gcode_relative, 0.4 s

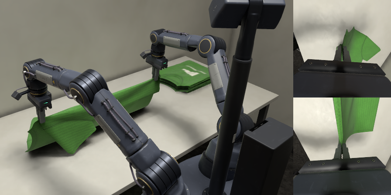R 613 -290 232, 5 0 -100, 100 2 5, 4. L 609 330 230, 5 0 -100, 100 2 5, 6. Base. Camera -462 745 961, 64 -59 -49, -66 -75 4

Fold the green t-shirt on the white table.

T1 G91 G1 X18.9 Y1.1 Z28.4 A0.4 B-1.2 C0.2 S0.0
T2 G91 G1 X17.7 Y0.2 Z29.1 A-0.2 B-1.1 C0.0 S3.0
